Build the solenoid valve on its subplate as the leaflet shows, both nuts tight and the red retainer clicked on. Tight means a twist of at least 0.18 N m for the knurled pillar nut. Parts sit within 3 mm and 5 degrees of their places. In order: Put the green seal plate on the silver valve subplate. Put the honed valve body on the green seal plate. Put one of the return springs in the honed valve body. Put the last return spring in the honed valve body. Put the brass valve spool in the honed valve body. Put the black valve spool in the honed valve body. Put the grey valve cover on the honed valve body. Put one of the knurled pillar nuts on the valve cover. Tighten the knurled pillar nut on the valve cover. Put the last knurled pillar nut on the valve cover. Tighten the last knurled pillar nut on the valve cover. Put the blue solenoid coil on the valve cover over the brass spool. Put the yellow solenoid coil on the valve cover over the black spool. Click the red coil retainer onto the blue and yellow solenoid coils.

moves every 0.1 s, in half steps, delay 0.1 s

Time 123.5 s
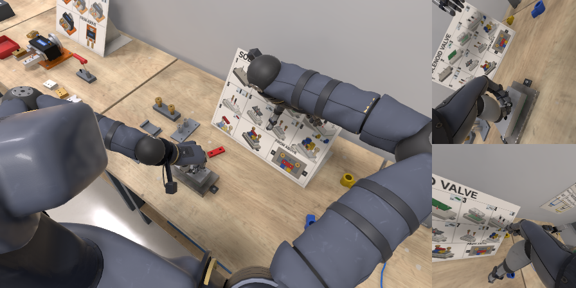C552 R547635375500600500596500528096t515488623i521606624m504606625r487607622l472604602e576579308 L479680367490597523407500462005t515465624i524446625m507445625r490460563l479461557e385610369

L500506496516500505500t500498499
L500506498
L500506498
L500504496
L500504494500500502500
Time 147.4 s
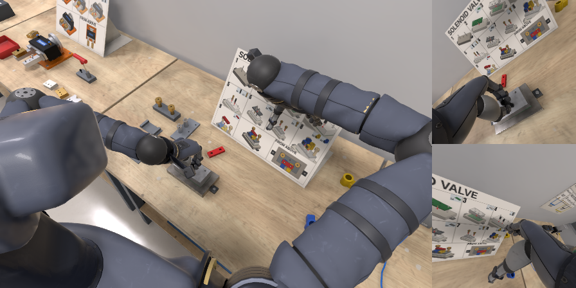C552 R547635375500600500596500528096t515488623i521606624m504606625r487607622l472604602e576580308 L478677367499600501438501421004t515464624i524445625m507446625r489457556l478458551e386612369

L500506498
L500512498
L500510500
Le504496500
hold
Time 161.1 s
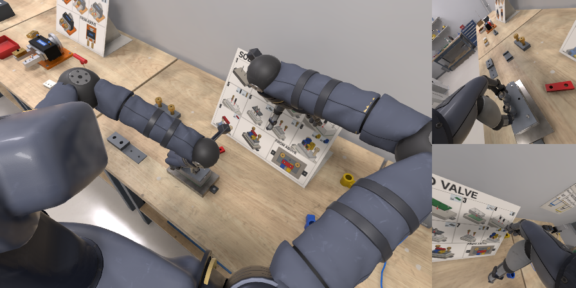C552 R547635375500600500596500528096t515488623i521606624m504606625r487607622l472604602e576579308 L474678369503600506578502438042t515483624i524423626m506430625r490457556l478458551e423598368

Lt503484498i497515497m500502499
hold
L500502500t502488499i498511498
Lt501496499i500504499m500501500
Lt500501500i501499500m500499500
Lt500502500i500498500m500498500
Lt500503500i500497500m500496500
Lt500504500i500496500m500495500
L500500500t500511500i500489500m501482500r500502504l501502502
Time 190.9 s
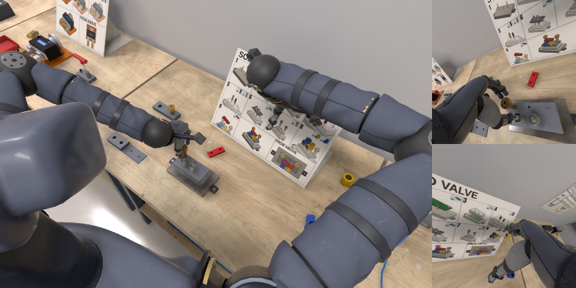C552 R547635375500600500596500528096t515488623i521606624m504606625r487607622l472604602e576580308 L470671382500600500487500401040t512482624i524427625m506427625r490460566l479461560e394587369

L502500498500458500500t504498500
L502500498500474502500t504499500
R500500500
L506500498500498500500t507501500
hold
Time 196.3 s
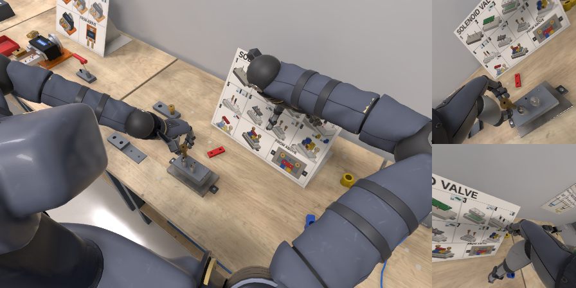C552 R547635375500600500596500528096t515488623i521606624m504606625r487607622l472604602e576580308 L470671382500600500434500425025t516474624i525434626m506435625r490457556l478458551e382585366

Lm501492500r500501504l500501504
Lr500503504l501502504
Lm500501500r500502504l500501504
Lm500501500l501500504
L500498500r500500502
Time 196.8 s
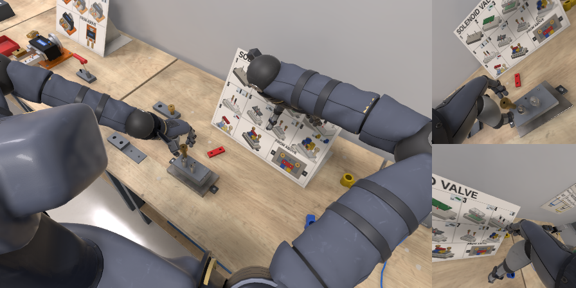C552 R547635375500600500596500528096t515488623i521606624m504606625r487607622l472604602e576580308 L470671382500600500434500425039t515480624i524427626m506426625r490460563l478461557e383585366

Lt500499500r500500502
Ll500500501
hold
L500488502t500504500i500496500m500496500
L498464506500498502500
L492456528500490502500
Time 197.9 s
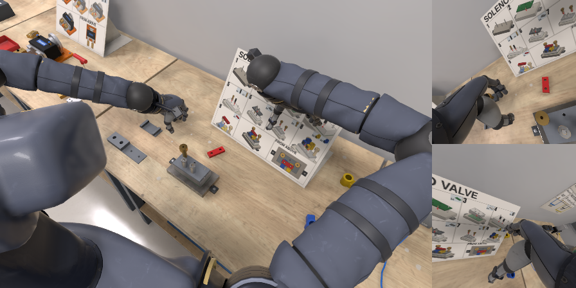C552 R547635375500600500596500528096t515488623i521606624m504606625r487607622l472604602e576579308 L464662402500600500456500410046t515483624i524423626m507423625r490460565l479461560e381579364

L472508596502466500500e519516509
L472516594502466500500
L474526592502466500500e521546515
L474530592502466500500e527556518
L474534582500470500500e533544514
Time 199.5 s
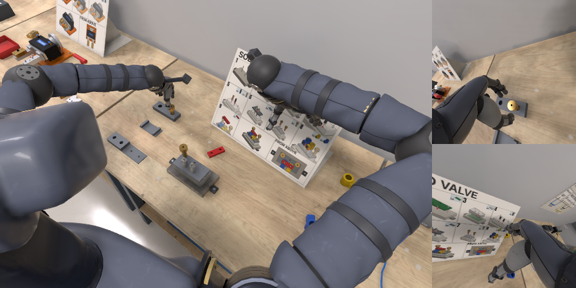C552 R547635375500600500596500528096t515488623i521606624m504606625r487607622l472604602e576579308 L452676441500600500503500400046t515483624i524423626m507423625r490460565l479461560e394597370

L502536500
L502538500
L502528500
L502514498
L500504498
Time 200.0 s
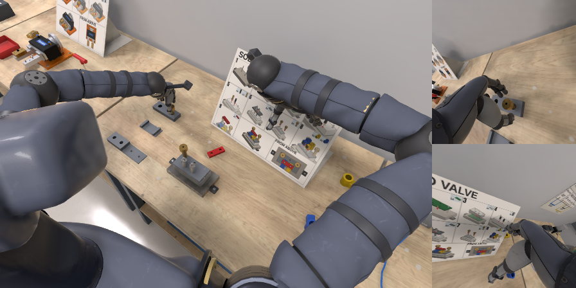C552 R547635375500600500596500528096t515488623i521606624m504606625r487607622l472604602e576579308 L453683441500600500503500400046t515483624i524423626m507423625r490460565l479461560e395601371

hold
hold
Lt500495500i500506500m500504500
Lm500505500
Lt500495500i500507500m500505500
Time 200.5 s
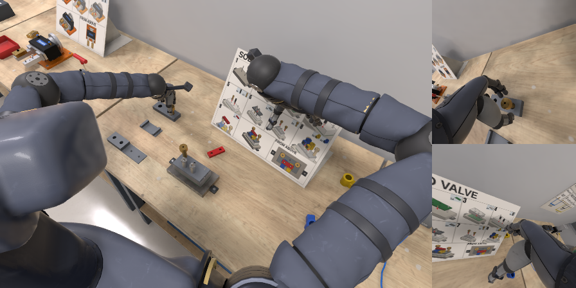C552 R547635375500600500596500528096t515488623i521606624m504606625r487607622l472604602e576579308 L453684441500600500503500400041t515481624i524426626m506425625r490460565l479461560e395601371

Lt500496500i500507500m500505500
Lt500496500i500507500m500505500
Lt500496500i500507500m500505500
Lt500496500i500507500m500505500
Lt500495500i500507499m500505500
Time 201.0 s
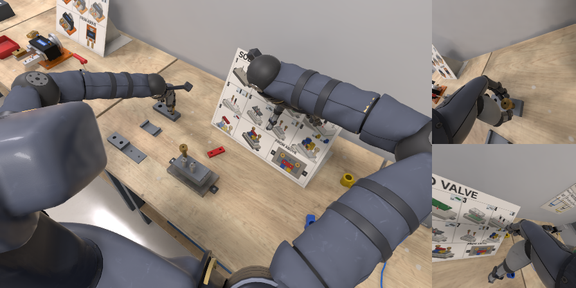C552 R547635375500600500596500528096t515488623i521606624m504606625r487607622l472604602e576579308 L453684441500600500503500400025t516475625i524437626m506433625r490460565l479461560e395601371

Lt499495500i500503499m500505500
Lt500500499m500505500
Lm500503500
Lt501491498i499505499m500502499l500500499
Lt501483496i499507498m500504497r500499498l500500497
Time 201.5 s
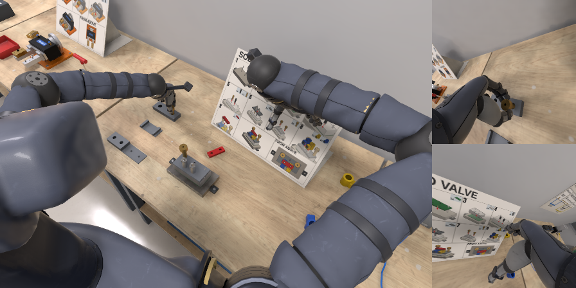C552 R547635375500600500596500528096t515488623i521606624m504606625r487607622l472604602e576579308 L453684441500600500503500400021t515475624i524440625m507439626r490460565l479461560e395601371

Lr500500497l501500497
Lt501486497i498508498m499506498r500500497
L500496500t502487497m499507497r500500497l501499498
L502478498i498508497r500500497l500500498e498480498
L505458488r500500497l500500498
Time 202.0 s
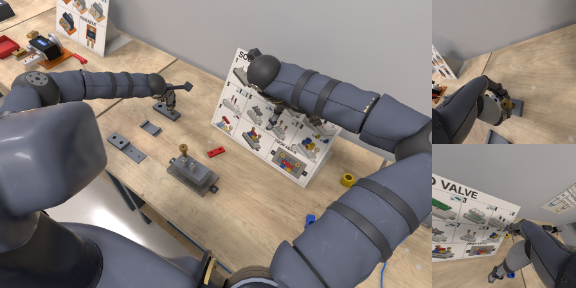C552 R547635375500600500596500528096t515488623i521606624m504606625r487607622l472604602e576579308 L453683441500600500503500400018t514472624i524440626m506438625r490460561l479460556e395601371

L519456457500498500500t502486496r500500497l500500498
L535462426498496500500l500499498
L542466411t502484496i499508498m500508497r500499498l500499498e504462496
L544466405500496500500t503482495i498509497l500499498e510458495
L545468403498496502500i498509497r500499499
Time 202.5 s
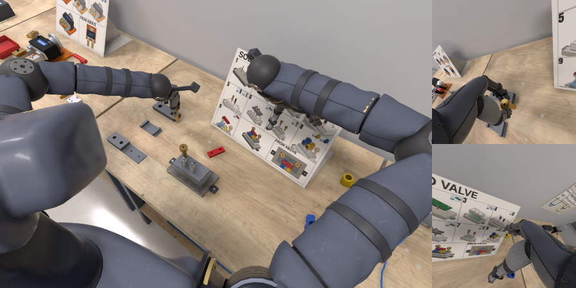C552 R547635375500600500596500528096t515488623i521606624m504606625r487607622l472604602e576579308 L461673424500600500505500400017t514471624i524441626m506438625r490460558l478459552e394592370

L544468405m499509496r499499499l500499499
L546468405498498500500
L547466403498496500500e536470494
L547470401498496502500t502483495r500498499e547470493
L547476403498496502500e549478493
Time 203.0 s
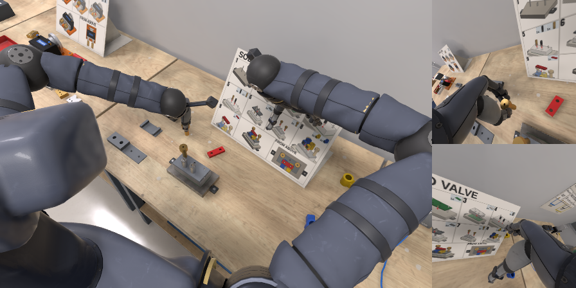C552 R547635375500600500596500528096t515488623i521606624m504606625r487607622l472604602e576579308 L474663396499600499509499400017t515471624i524441626m506438625r490458556l478458551e403582368

L547488401e555488494
L546500405498496502500e565494492
L540510414e563502492
L533514430498498500500e555508492
L521518455
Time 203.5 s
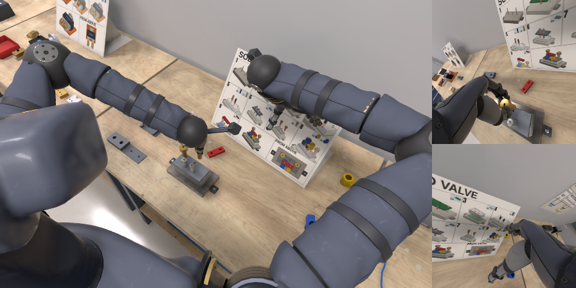C552 R547635375500600500596500528096t515488623i521606624m504606625r487607622l472604602e576579308 L485663373499600498512498401017t515471624i524441626m506438625r490457556l478458551e416580367

L509520479
L500514494
hold
L500500500
hold
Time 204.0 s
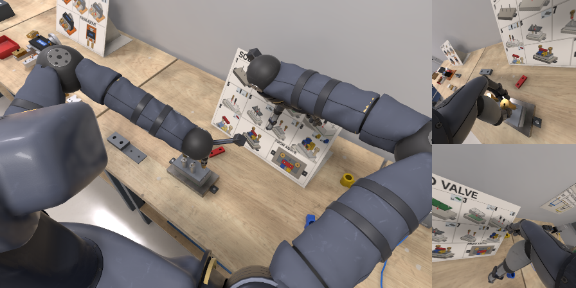C552 R547635375500600500596500528096t515488623i521606624m504606625r487607622l472604602e576579308 L487667369499600498512498401017t515471624i524441626m506438625r490457556l478458551e421583366

hold
hold
hold
L500504498
L502506496502500498500
L502504498
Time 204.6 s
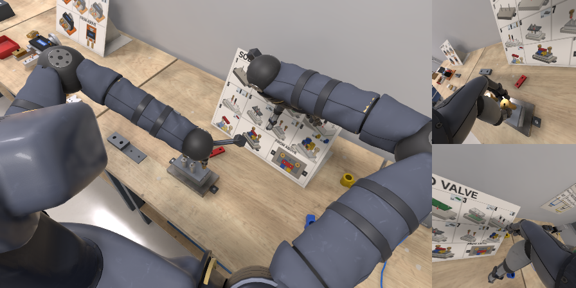C552 R547635375500600500596500528096t515488623i521606624m504606625r487607622l472604602e576579308 L488667369499600498512498401017t515471624i524441626m506438625r490457556l478458551e421583366

hold
hold
L498500500
hold
Lt501483495
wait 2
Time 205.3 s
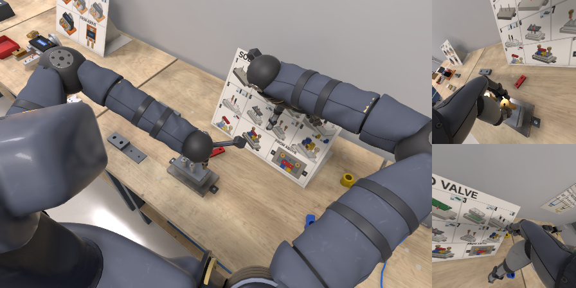C552 R547635375500600500596500528096t515488623i521606624m504606625r487607622l472604602e576579308 L488668369500600499512499401017t515471624i524441626m506438625r490457556l478458551e422584366

L500498498
hold
hold
hold
L502500500
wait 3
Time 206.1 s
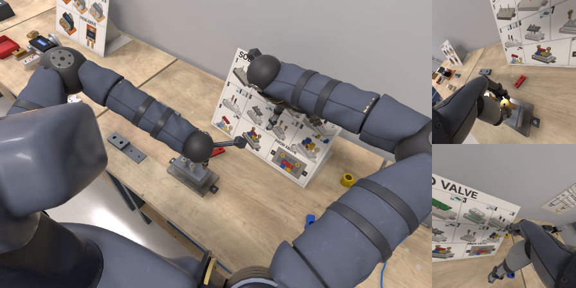C552 R547635375500600500596500528096t515488623i521606624m504606625r487607622l472604602e576579308 L488668369500600499512499401017t514471624i524441626m506438625r490457556l478458551e422584366

hold
L500504500
L500508500
L498510500
L498510500
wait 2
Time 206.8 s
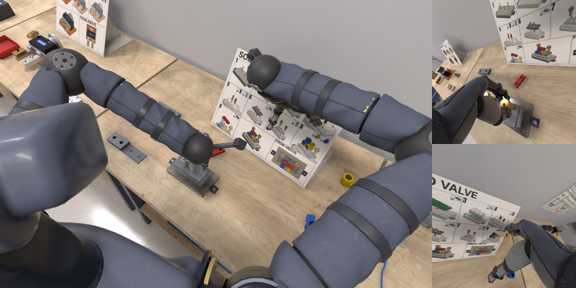C552 R547635375500600500596500528096t515488623i521606624m504606625r487607622l472604602e576579308 L488670369500600499512499401017t514471624i524441625m506438625r490457556l478458551e422585366

hold
L500502498500518500500
L500502498500538500500
L500502498498546500500
L500500498498546500500e455512511
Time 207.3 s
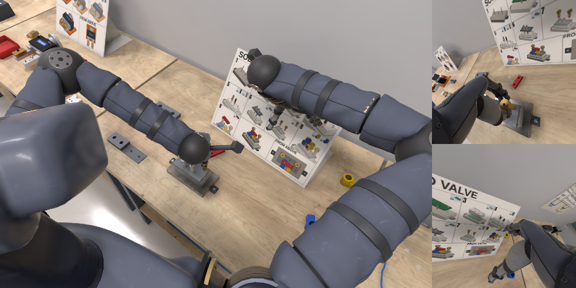C552 R547635375500600500596500528096t515488623i521606624m504606625r487607622l472604602e576580308 L488670369500600499498499400017t514471624i523441625m506438625r490457556l478458551e419584367

L500500498500546500500
L500500500500544500500
L500498500500528500500
hold
hold
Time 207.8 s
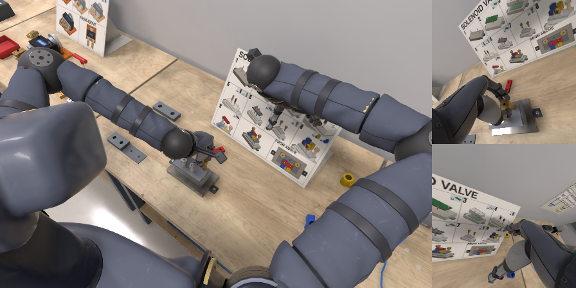C552 R547635375500600500596500528096t515488623i521606624m504606625r487607622l472604602e576579308 L488669368499600498461498408017t514471624i524441625m506438625r490457556l478458551e409585369

L500500500t501487497i499507498m500506498
Lt500496499i500502499m500502499
Lt500501500i500499500m500499500
Lt500502500i500498500m500498500
Lt500503500i500497500m500497500
Lt500504500i500496500m500496500
Lt500511500i500485500m500489500r500502504l500502504
Lt501508500m500489500r500501503l500501503
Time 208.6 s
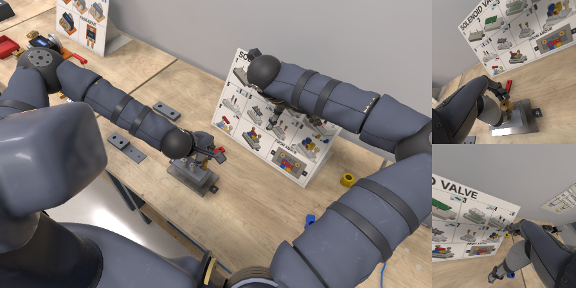C552 R547635375500600500596500528096t515488623i521606624m504606625r487607622l472604602e576579308 L488669368499600498461498408025t514475624i524437626m506434625r490457556l478458551e409585369

Lr500502506l501502505
Lm501497500r500500504l501500503
Lr500500504l500500503
Lr500500502l500500502
L500500502r500500502
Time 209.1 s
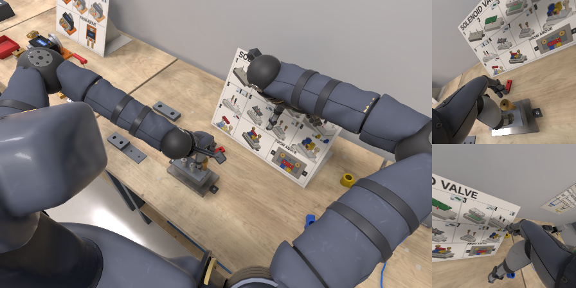C552 R547635375500600500596500528096t515488623i521606624m504606625r487607622l472604602e576579308 L488670368499600498461498408045t515483624i524424626m507423625r490459563l478460557e409585369

L500500506502500498500l500500501
L501498512r500501501l501500501
L503498516r500501501
L505500518r500501501
L499500518l500501501
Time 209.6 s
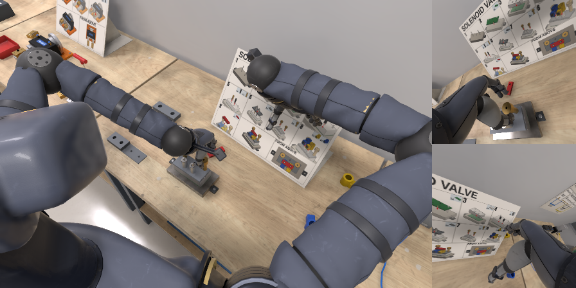C552 R547635375500600500596500528096t515488623i521606624m504606625r487607622l472604602e576579308 L488669371500600499461499408046t515484625i524424626m507423625r490460565l479460559e408586369

L491500517
L491500521t499495500
L496500526t498493499
L506500524t498490499
L515500521t500487499
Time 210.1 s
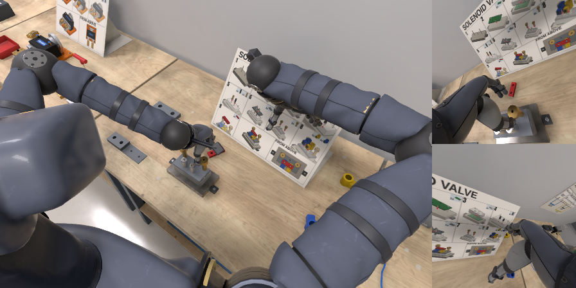C552 R547635375500600500596500528096t515488623i521606624m504606625r487607622l472604602e576579308 L487669376500600499461499408053t513491624i524424626m507423625r490460566l479461560e406586369

L521500513t503486499
L526500502t507486500
L527500492t509490500
L523500482t510497501e522498497
L514502475t509503501e518496497
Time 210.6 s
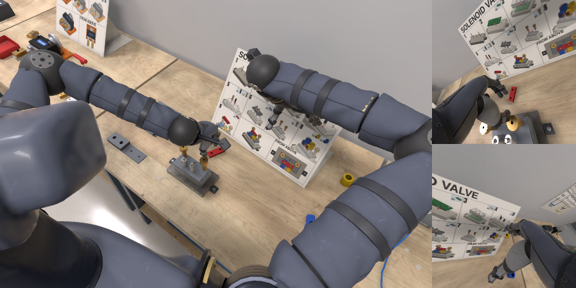C552 R547635375500600500596500528096t515488623i521606624m504606625r487607622l472604602e576579308 L492669378500600499461499408034t512472623i524424626m507423625r490460566l479461560e409587369

L502502474t507507501
L492502475t504510501
L485502481t501512502
L479502489t497512502
L476502496t494511501
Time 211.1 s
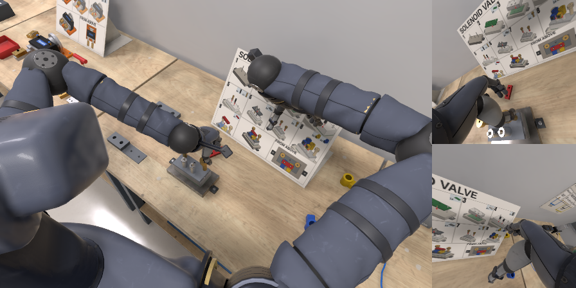C552 R547635375500600500596500528096t515488623i521606624m504606625r487607622l472604602e576580308 L492669373500600499461499408040t523479624i524424626m507423625r490460566l479461560e411587369

L478500507t492508500
L481500515t491504500
L489500519t491499499
L497500522t495496499
L507500520t497493499
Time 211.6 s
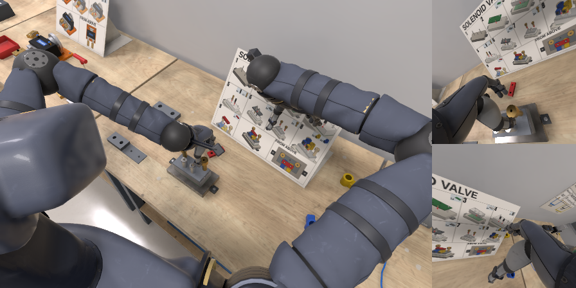C552 R547635375500600500596500528096t515488623i521606624m504606625r487607622l472604602e576580308 L487670375500600499461499408054t514492624i524424626m507423625r490460566l479461560e406587369

L513500517t499491500e510496499
L519500511t502489500
L524500504t505488500
L526500494t509488500
L525500484t513490501
